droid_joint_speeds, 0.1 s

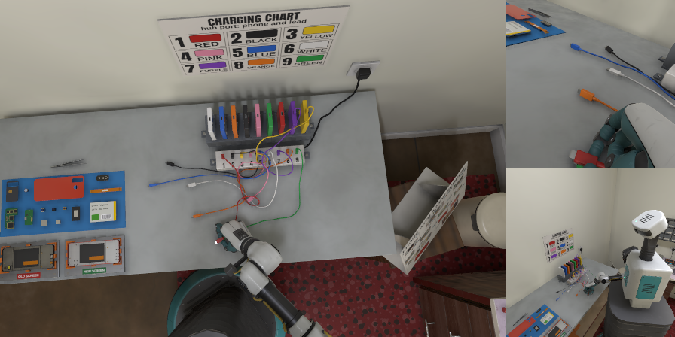R joints -30 25 118 35 -41 20, 312 -244 821, 7 45 -89, 99 -11 2, 0, tips 18 37 105, 18 59 107, 6 44 67, -10 40 59, -21 40 53. Torso joints 430. Base. Camera 262 -350 2091, 14 -9 -99, -56 -83 -1

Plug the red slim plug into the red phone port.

[0.00, 0.00, 0.00, 0.00, 0.00, 0.00, 1.00, 0.000, 0.000, 0.000, 0.000, 0.000, 0.000, 0.000, 0.000, 0.000, 0.000, 0.000, 0.000, 0.000, 0.000, 0.000, 0.000, 0.000, 0.000, 0.00]
